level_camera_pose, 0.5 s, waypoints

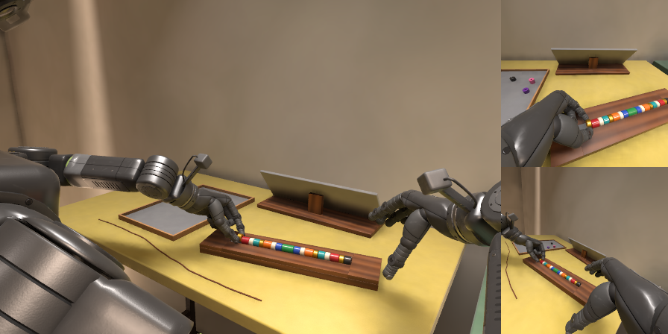R 212 273 534, -46 81 36, 12 -35 93, 96, tips 15 -12 123, 21 106 124, 4 106 125, -13 107 122, -28 104 102. L -30 369 757, 55 80 -25, -39 -2 -92, 5, tips 15 -33 124, 16 -62 126, 6 -43 71, -10 -41 63, -22 -40 56. Base. Camera 407, 0 27 96, 100 0 0
R553568384454581536512465593096t500500500i500500500m500500500r500500500l500500500 L493592439555580475461498408005t500500500i500500500m500500500r500500500l500500500 B500500500

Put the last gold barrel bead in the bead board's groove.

L493592440552582476461498408006t500501500i500499500
